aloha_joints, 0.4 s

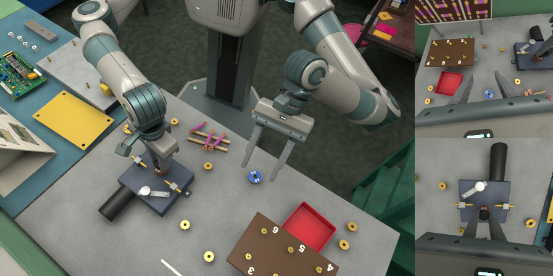R joints 90 -4 -82 58 -94 97 -102, 686 108 87, 0 0 -100, -27 -96 0, 27. L joints 54 55 -28 125 -119 103 44, 614 362 159, 56 -2 -83, -4 -100 0, 64. Torso joints 573. Base. Camera 956 373 797, -48 -22 -85, -45 89 3
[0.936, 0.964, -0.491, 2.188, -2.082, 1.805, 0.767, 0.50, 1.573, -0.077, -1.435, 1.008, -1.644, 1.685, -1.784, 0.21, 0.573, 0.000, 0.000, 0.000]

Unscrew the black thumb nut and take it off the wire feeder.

[0.935, 0.964, -0.490, 2.190, -2.082, 1.805, 0.768, 0.50, 1.590, -0.076, -1.455, 1.009, -1.621, 1.679, -2.722, 0.00, 0.573, 0.000, 0.000, 0.001]
